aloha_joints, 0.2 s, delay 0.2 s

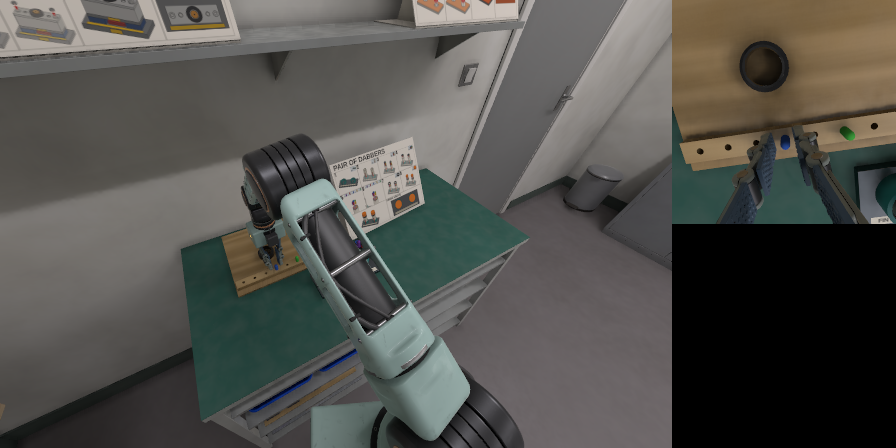R joints -34 55 -7 78 8 47 -6, 545 299 57, 1 1 -100, 51 -86 -1, 24. Torso joints 394. Base. Camera 3 129 735, 72 -5 -69, -7 -100 0
[-0.599, 0.954, -0.121, 1.369, 0.142, 0.817, -0.098, 0.17, 0.394, 0.000, 0.000, 0.000]

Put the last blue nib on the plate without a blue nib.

[-0.597, 0.966, -0.118, 1.367, 0.143, 0.806, -0.099, 0.17, 0.394, 0.000, 0.000, 0.000]
